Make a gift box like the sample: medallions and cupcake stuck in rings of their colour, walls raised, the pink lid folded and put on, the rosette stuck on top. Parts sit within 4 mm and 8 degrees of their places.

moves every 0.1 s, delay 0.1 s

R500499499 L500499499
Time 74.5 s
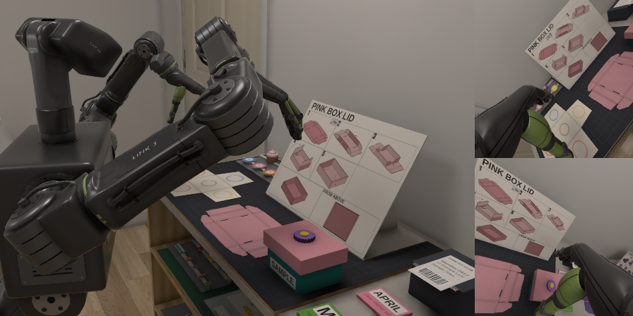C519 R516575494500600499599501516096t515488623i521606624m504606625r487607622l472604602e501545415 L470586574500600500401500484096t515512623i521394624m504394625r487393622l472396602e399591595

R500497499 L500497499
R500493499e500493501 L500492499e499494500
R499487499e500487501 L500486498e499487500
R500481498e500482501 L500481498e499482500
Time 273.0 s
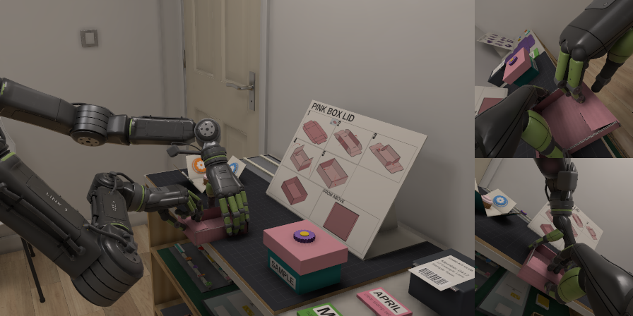C519 R471634512543587523577451541021t515530624i524564625m506567627r490540566l479539559e450607416 L491638522500600499455501589096t514518620i521391623m504394625r488394622l472395602e408583545

R500500500500500501500m500497499
R501501501497500506500m500496499
R503502502494501511500t500499500m500496499
R503502502492501515500m500496499
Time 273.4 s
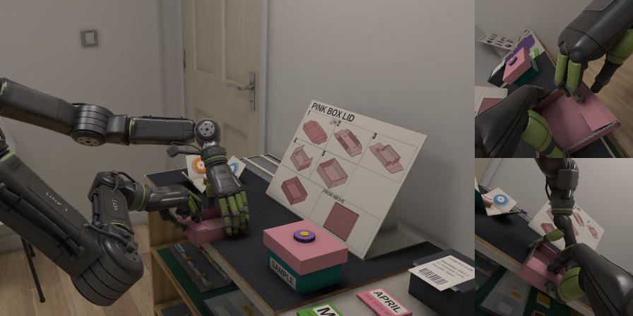C519 R471634513535592519581460542020t515530624i524564625m506565626r490540566l479539559e451606418 L491638522500600499455501589096t514518620i521391623m504394625r487394621l472395602e408583545

R503503502492500516500t501500500
R503503501492500516500m500497499
R502503501492500517500t500502500
R502504501492500516500t500502500e507491511
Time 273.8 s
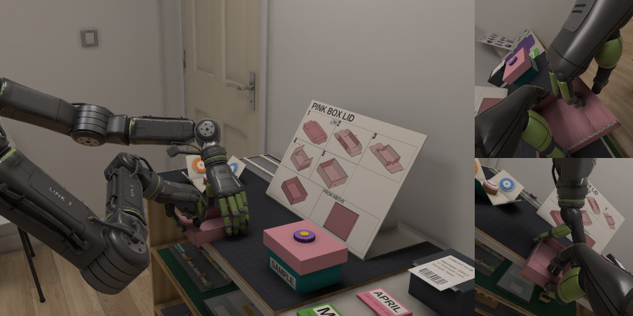C519 R472636513515599508587483545020t515529624i524564625m507562625r490540566l479539559e453603422 L491638522500600498455501589096t514518620i521391623m504394625r487394621l472395602e408583545

R501505501493500515500m499500500e507491511
R501505500493500515500t500502500
R500504500493500514500m500501501
R499501500496500508500
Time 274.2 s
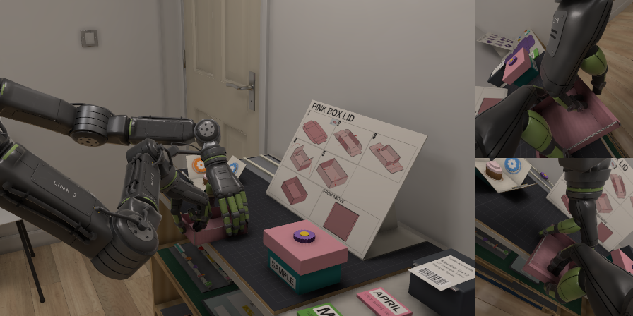C519 R472638513492600496588509546018t515530625i524564625m506563625r490540566l479539559e455600427 L491638522500600498455501589096t514518620i521391623m504394625r487394621l472395602e408583545

R499500499
hold
Rt500499500
Rt500506500
hold
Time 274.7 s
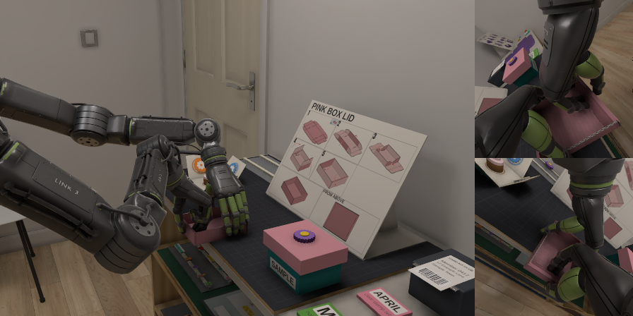C519 R471638513488599494588513546019t515530625i524564626m506563625r490540566l479539559e456600428 L491638522500600498455501589096t515518620i521391623m504394625r487394621l472395602e408583545

R498499499t500503500 Lt499486504
R497499498t501509497i499494499m500494498r500501499l500500499
Rt502518493i498489497m499489496r500500497l501500497
R497499499t503525489i498485495m499485493
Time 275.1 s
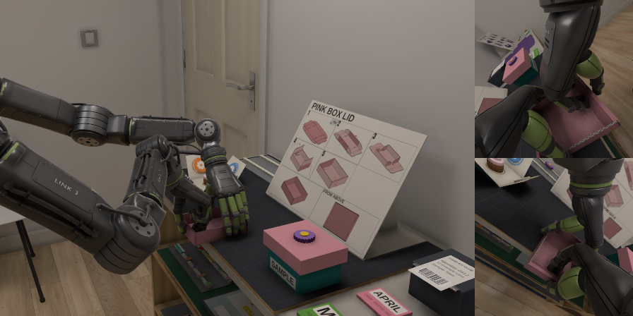C519 R471638512488599494588514546014t515535624i524563626m506563626r490540565l479539559e455600427 L491638522500600498455501589096t515518621i521390622m504394625r487394621l472395602e408583545

Rr500500497
Ri498487495m499486493r500500497l501500497
R500498499m500490496
Rt502519492i499492497r500500497
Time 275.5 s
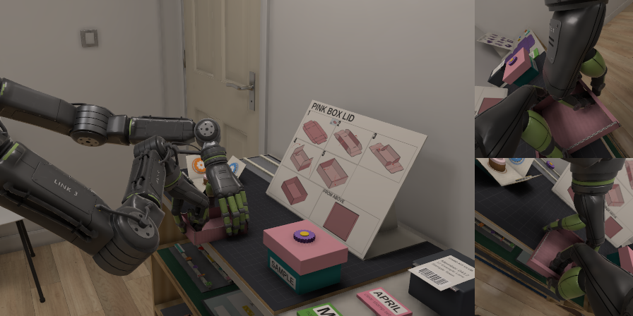C519 R470639512488599494588514546002t515540622i523557624m505556623r490540561l479539555e455600427 L491638522500600499455501589096t513517621i521390622m504394625r487394621l472395602e408583545

Rr500500497l500500498
Rt502520492
R500499500500500499500i498491497m499491496r500501498l500501498
R499498500503500495500 Lt502487505m499504501r501502501
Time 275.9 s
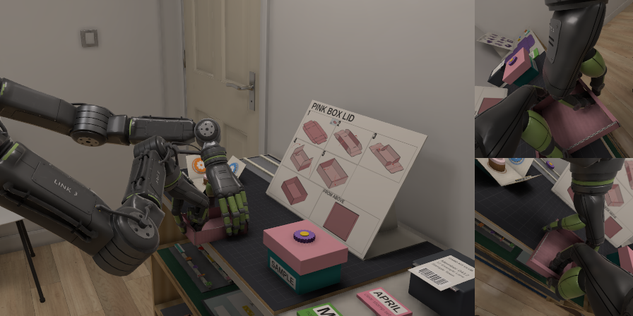C519 R470639512488599494588513546002t516540623i524556624m507556623r491540559l479539553e455600427 L491638522500600499455501589096t513517621i521390622m504394625r487394621l472395602e408583545

R498497499505500490500
R498496498506500488500t502521491r499501499l500501499
R498496498506500488500 Li500511503m500503500r500501500
R498496499505500490500
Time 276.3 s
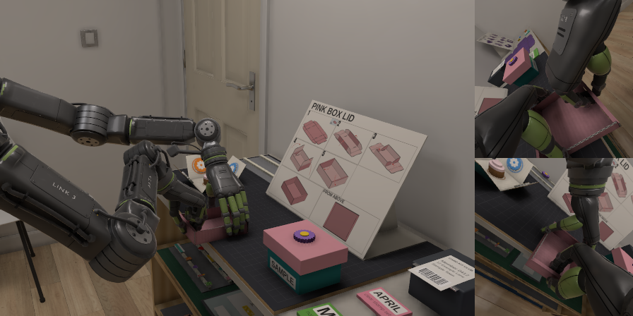C519 R470638512502600501589498546001t516541623i523557624m506557624r490541557l479540552e454603423 L491638522500600499455501589096t513520620i521390622m504394625r488394622l472395602e409583545

R499497500503500493500t501520491m499490495r500501499l500501499
R501499500499500502500
R502501501495500510500
R503502501494500513500
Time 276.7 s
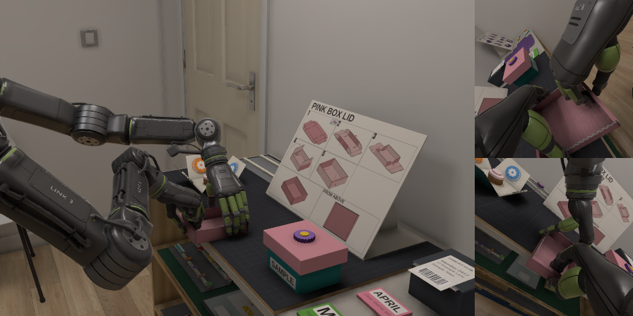C519 R470638512505600503588495546001t515541623i523557624m506557624r490542556l478542551e454603423 L491638522500600499455501589096t513519620i521392623m504394625r488394621l472395602e409583545

R503502501494500512500
R502502501495500510500
R501503500496500508500e504494507
hold
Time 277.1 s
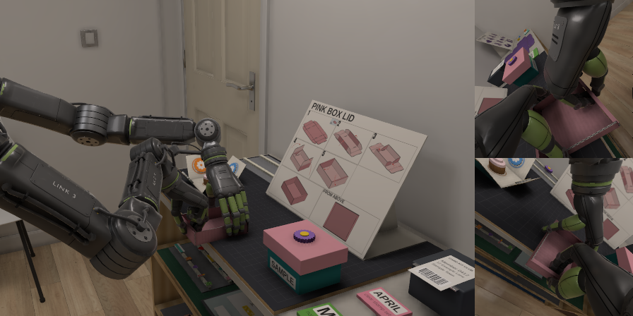C519 R470639512489599495588512546001t515540623i523556624m506556623r490542556l478542551e455600427 L491638522500600499455501589096t513519620i521392623m504394625r488394621l472395602e409583545

hold
hold
Rt501511496i499496498m500496498 Lt503485505
Rt500499500i500499500m500499500
Rt500498500i500502500m500502500
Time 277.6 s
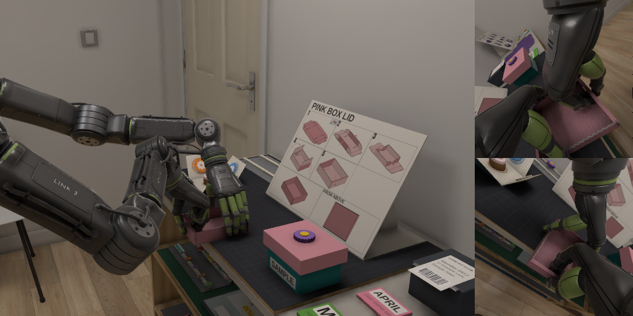C519 R470639512487599494587514546003t515538623i523556624m506556623r490542556l478542551e455600427 L491638522500600499455501589096t514519620i521392623m504394625r488394621l472395602e409583545

Rt500498500i500503500m500503500
Ri500503500m500503500
hold
R499497499i500502501
R499490499i500503501
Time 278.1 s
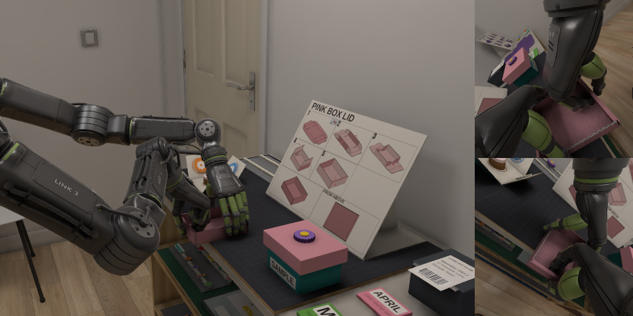C519 R470639512487599493587515546007t515536623i523558624m506559623r490542556l478542551e455600427 L491638522500600499455501589096t514519620i521392623m504394625r488394621l472395602e409583545

R497482499502500497500i500501501
R492476497505500490500i500499500
R490480495505500489500t500499500r500500501l500500501
R491491496503500494500t500498500i500499500m500501501r500499502l500499502
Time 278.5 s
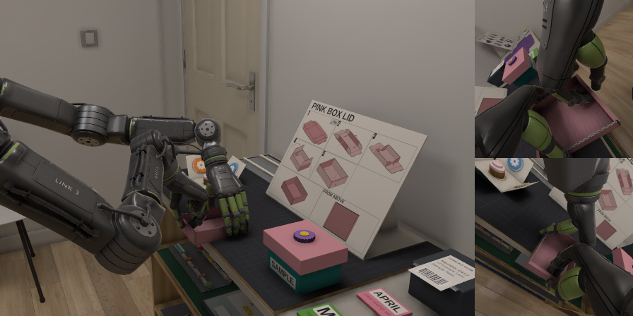C519 R469632512496600498588505547008t515536623i523559625m506559623r490542556l478542551e456600425 L491638522500600499455501590096t515519621i521392623m504394625r488394621l472395602e408583545

R495501498t500497500i501501500m500502501r500499504l500499504
R498507499t500497501i501503501m500502501r500499503l501497504
R499507499m500502501r500499506l501499505
Ri501504501l501499504 Lt500486504m500504501r499502500
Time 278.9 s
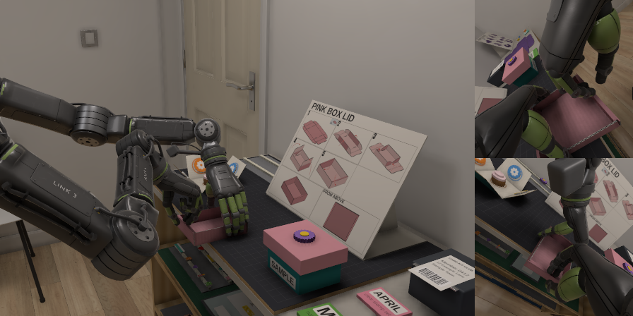C519 R467632511499600500589501547011t515533624i523558624m506560624r490541560l478539555e455601424 L490638522500600499455501589096t515519620i521392623m504394625r488394621l472395602e408583545

Ri501505501r500500503
Ri501505502m500502501r500500501l500500501
Ri501506502m501503502r500500501
R500502500t500496500i501511502m501507502l500500501 Lt499487504r500503501
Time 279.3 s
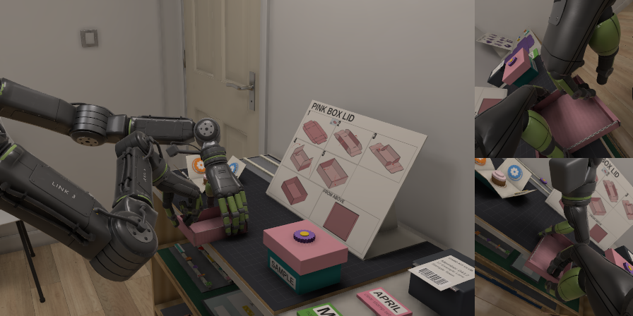C519 R467632511499600500588501547012t515532624i523559624m506560624r490540564l479539558e455601424 L490638522500600499455501590096t515518621i521392623m504394625r487394621l472395602e409583545

R502499501i501512502m501508502r500500501
R504502502i501512502m500509502r500500501
R505509502i500501500m500509502
R503513501i500496499m500500499 L499500500
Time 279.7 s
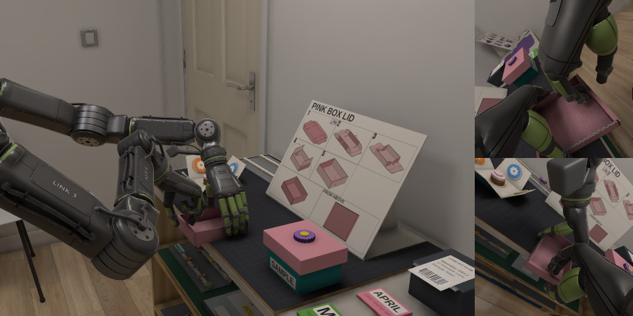C519 R469633511498600500588502547026t515529624i524571626m507568626r490540565l479539559e455601425 L490638522500600499455501589096t515518621i521392623m504394625r487395621l472395602e409583545

R501514500m500497499
R500511499
hold
Lt498486504
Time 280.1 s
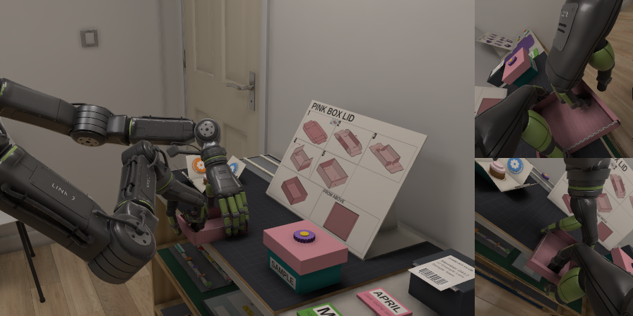C519 R469639512498600500588502547023t515528624i524566625m507567625r490540566l479539559e454602424 L490638522500600499455501589096t515518621i521392623m504394625r487395621l472395602e409583545

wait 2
R499499500
Rt500504500i500495500m500495500
hold
Rt500504500m500495500
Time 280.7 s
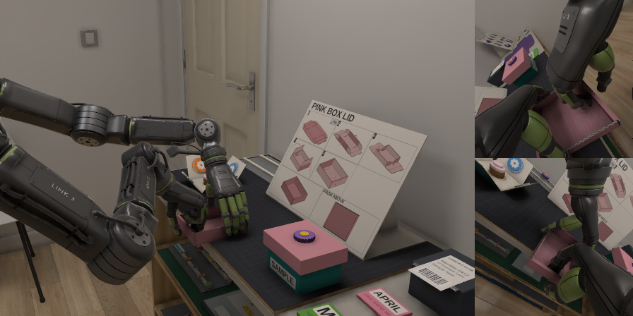C519 R469639512498600500588502547017t515531624i524563625m507563625r490540566l479539559e454602424 L490638522500600499455501589096t514518621i521392623m504394625r487395621l472395602e409583545

Rt500504500i500495500m500495500
Rt500504500i500495500m500495500
Rt500504500i500495500m500495500
Rt500504500i499499500m500499500
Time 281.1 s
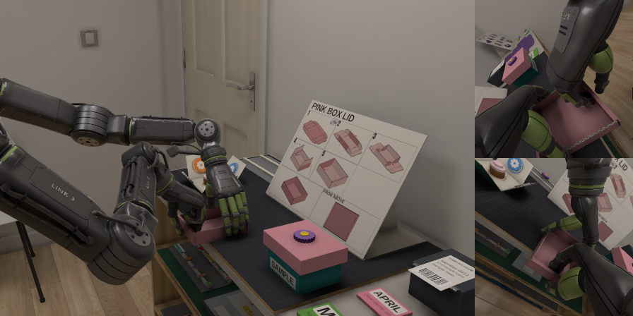C519 R470639512498600500588502547008t515535624i524558626m507558626r490540566l479539559e454602424 L490638522500600499455501589096t514518621i521392623m504394625r487395621l472395602e409583545

Rt500504500
Rt500504500
Rt500505500
Rt500503499i500497499m500497499
Rt501509496i499493498m499493497r500500499l500500499
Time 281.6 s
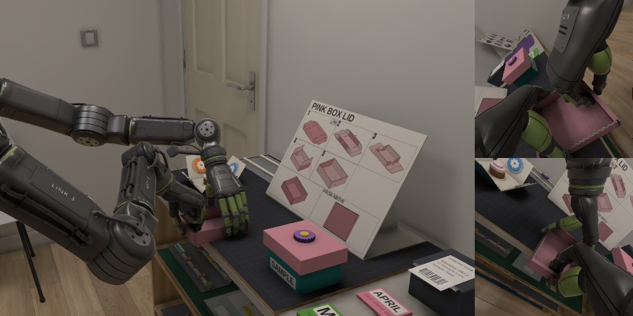C519 R469638512498600500588502547005t515539625i524559626m507559626r490540566l479539559e454602424 L490638522500600499455501589096t514518621i521392623m504394625r487395621l472395602e409583545

Rt502516493i498490496m499489495r500500497l501500497
Rt502518492i498489496
Rr500500497
Ri499491497r500500497l501500498
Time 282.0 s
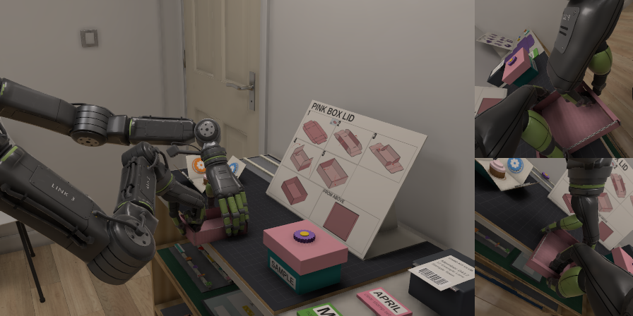C519 R469639512498600500588502547001t515540624i523557625m506557625r490540563l479539556e454602424 L490638522500600499455501589096t514518621i521392623m504394625r487395621l472395602e408583545

Rl500500498
Rr500500497l500500498
Rt502517493r500500497l500500498
Lt498490504i500507503m500503501r501502500
Rr500501498l500501498 Lt499497501i500502501m500501500r500501500
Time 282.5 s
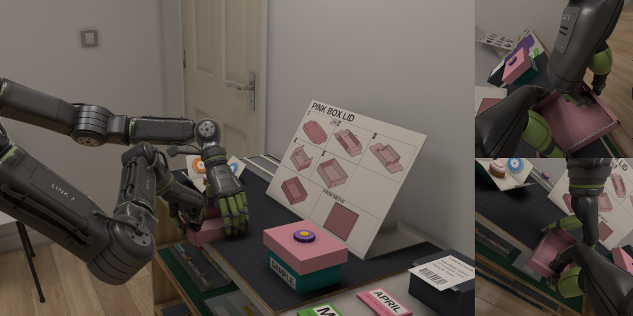C519 R469639512498600500588502547002t515540624i524557625m506557625r491540559l479539553e454602424 L490638522500600499455501589096t514518621i521391622m504394625r487395621l472395602e408583545

Lt500501500i500499500m500499500r500499500l500499499
Lt500502498i500498498m500497498r500496500l500497498
Rr499501499l500501499 Lt500504497i500496497m500495497r500495498l500494496
Lt500509493i500489492m500488492r500488493l500490493
Li500488491m500487492
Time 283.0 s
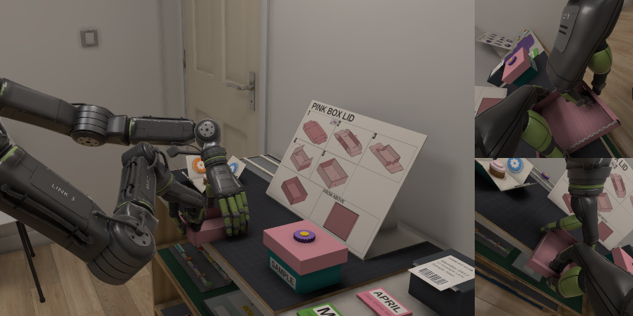C519 R469639512498600500588502547001t515540624i524557625m506557625r490541557l478541552e454602424 L491639522500600499455501589096t515522618i521387620m504390623r487390620l472390599e408583545

Rr500501499l500501499 Lt500504496i500494495r500491494
Lt500500499i500499499r500495496l499496496
Lr500497498
Li500501501
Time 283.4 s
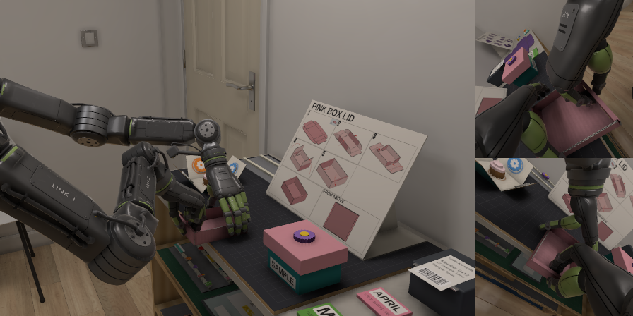C519 R469639512498600500588502547001t515540624i524557625m506557625r490542556l478542551e454602424 L491638522500600499455501589096t514528614i521379614m504378616r487378612l472385594e408583545

Lt501500500l499497497
L499497500
L498489500499500499500
L498478500497499498500
L495463503492498495500
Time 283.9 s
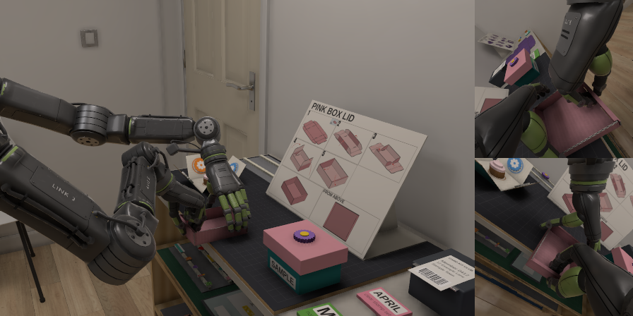C519 R469639512498600500588502547001t515540624i524557625m506557625r490542556l478542551e454602424 L491634522502600497455503589096t515527614i521380614m504378616r487378612l472385594e407583547

R499498500 L491451506486497491500e479503527
R499491500501499501500 L486446510478496486500e469511530
R500482499504499502500 L483445512473495482500
R501472498509499505500e509494488 L481447514470494480500
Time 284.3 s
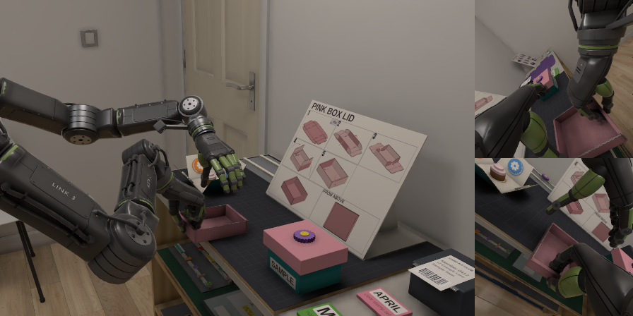C519 R470635512497600502588502547001t515540624i524557625m506557625r490542556l478542551e455601423 L487612525522593469454538580096t515527614i521380614m504378616r487378612l472385594e394588559

R502464497514498510500 L481447514469494479500
R505461496520497514500i498490496r500501500 L482448513468494479500
R506462495525497517500 L483449512468494479500
R506463494527497519500 L484452510469494480500
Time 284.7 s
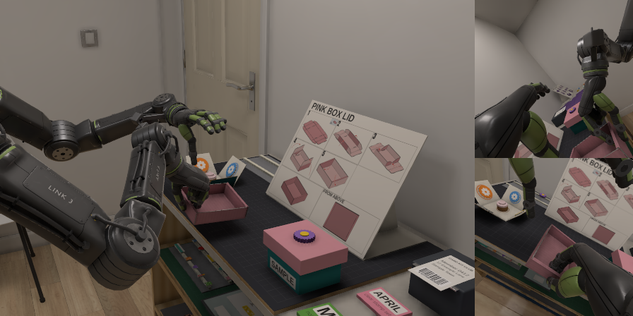C519 R471617512473590534585506552001t515540624i524556625m506557625r490543556l478542551e457600412 L479585531555553435470585543096t515527614i521380614m504378616r487378612l472385594e380601559

R506464495528497519500 L487456507471495481500
R506465496528496519500 L495468500477496485500
R506466496528496519500 L502480494483497489500e506512477
R506466496529497519500 L507491490490498494500
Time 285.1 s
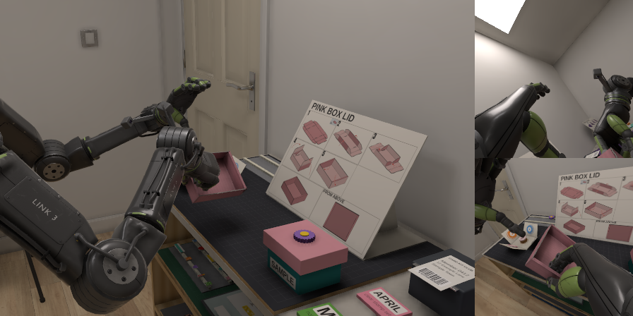C519 R472603511451563560581507559001t515540624i524556625m506557625r490543556l478542551e454603401 L478572531565521427486598516096t515527614i521380614m504378616r487378612l472385594e379609548

R505466497529497519500 L507499491495499497500
R504467498528496519500 L504501494
R504468500528496519500 L500500498500500500500
R503469500527497518500
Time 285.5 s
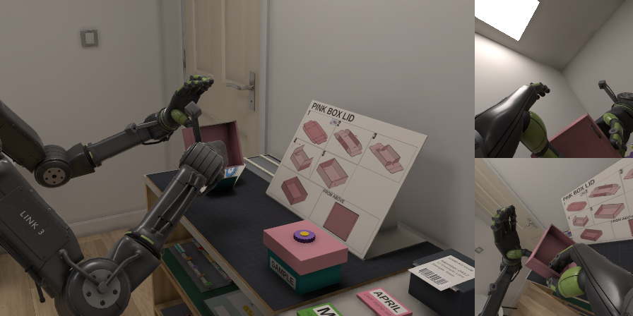C519 R475587511436517575576504565001t515540624i524556625m506557625r490543556l478542551e448608401 L480572528567517427488599512096t515527614i521380614m504378616r487378612l472385594e381610545

R502472500524497517500
R501479500518497513500
R500486500512498508500
R499492500506499504500
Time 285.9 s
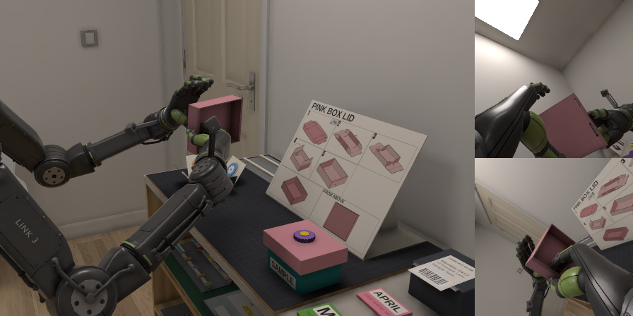C519 R476576511433484572573500568001t515540624i524556625m506557625r490543556l478542551e442614408 L480572529567517427488599512096t515527614i521380614m504378616r487378612l472385594e380610545

L499498499
hold
hold
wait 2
L505502494500499499500
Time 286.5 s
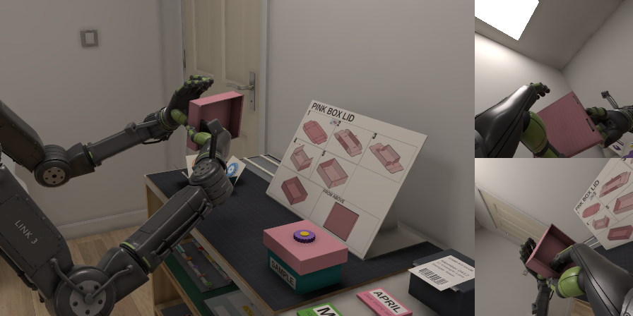C519 R476576511433482572573500568001t515540624i524556625m506557625r490543556l478542551e441614409 L480572528566517427488599512096t515527614i521380614m504378616r487378612l472385594e381610545

L511504488500497498500
L514505486499496498500
L513505487499496498500
L507502492500498499500
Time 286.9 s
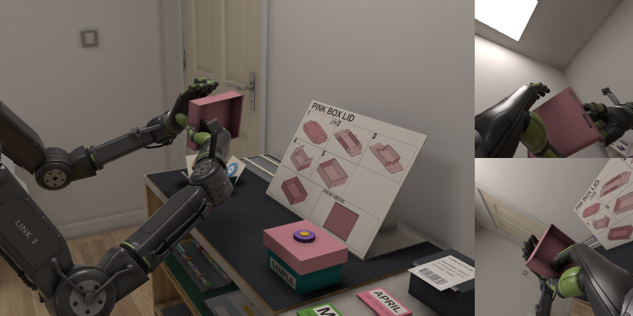C519 R476576511433482572573500568001t515540624i524556625m506557625r490543556l478542551e441614409 L485574524570515430490599511096t515527614i521380614m504378616r487378612l472385594e384611540

hold
hold
hold
Lt500497502i500504503m500506504r500506504l500506505
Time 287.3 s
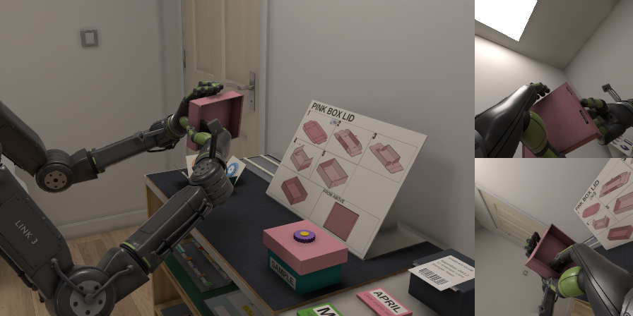C519 R476576511433482572573500568001t515540624i524556625m506557625r490543556l478542551e441614409 L486575523571514431490599511096t515527614i521380614m504378616r487378612l472385594e384611539

Lt500488507i500511507m500512508r500512508l500511508
Li500511508m500512508r500512508l500511508
Lt500491506i500511507m500512506r500512506l500512507
R499499500 Li500509504m500513502r500513503l500505503
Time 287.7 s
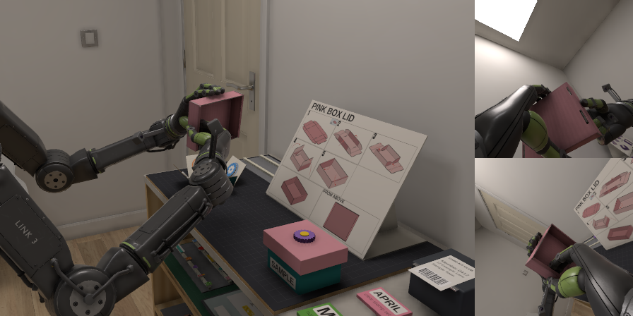C519 R476576511433482572573500568001t515540624i524556625m506557625r490543556l478542551e441614409 L486575523571514431490599511096t515518620i521388621m504391624r487391621l472398604e384611539

Lt500507496i500500499m500507501r500501500
Lt500496501i500511504r500501500l500502501
Lt499489502m500503501r501501500
Lt500490503i500511504m500504501
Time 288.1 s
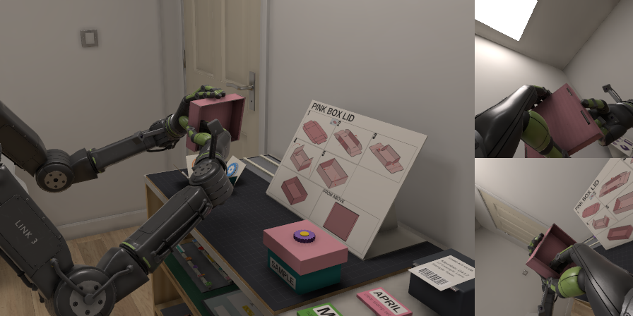C519 R476576511433482572573500568001t515540624i524556625m506556625r490543556l478542551e441614409 L486574523571514431490599511096t515521619i521392623m504395625r487394621l473402605e384611539

Lt500493502i500510503m500504501r500502501
Lm500505501r500503501
hold
Lr500502500
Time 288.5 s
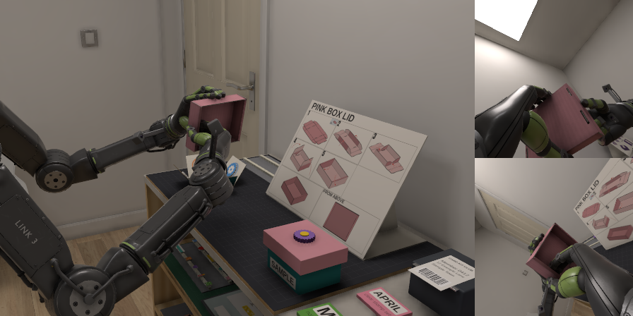C519 R476576511433482572573500568001t515540624i524556625m506556625r490543556l478542551e441614409 L486575523571514431490599511096t516518619i521392623m504396625r488396622l472402606e384611539

Lt499496501i500507502m500504500r500501500
Ri497489496 Lt499499501i500502501m500501500r500500501
Lt500501499i500499499m500499500r500499500l500499500
Lt499504498i500497498m500496499r500497500l500497499
Lt501506497i500495497m500495498r500495498l500496498
Lt498510493i501487490m500485491r500486492l500485490
